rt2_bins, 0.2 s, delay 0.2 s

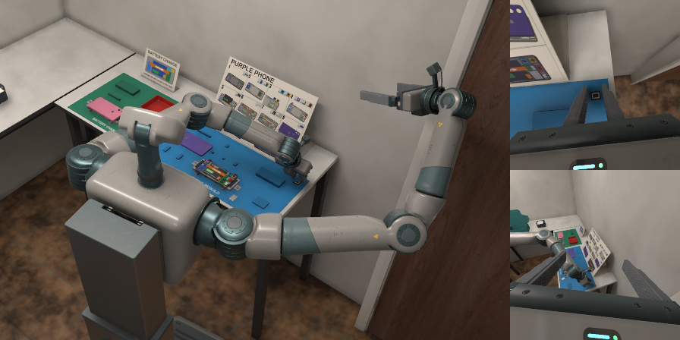R 591 -429 594, 44 78 -44, 83 -54 -13, 128. L 694 -187 25, 45 -5 -89, -11 -99 0, 31. Base. Camera -727 -650 1537, 64 29 -71, 46 -89 5

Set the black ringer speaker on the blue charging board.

0 128 128 128 128 128 128 0 128 127 127 128 128 128 193 128 128 128
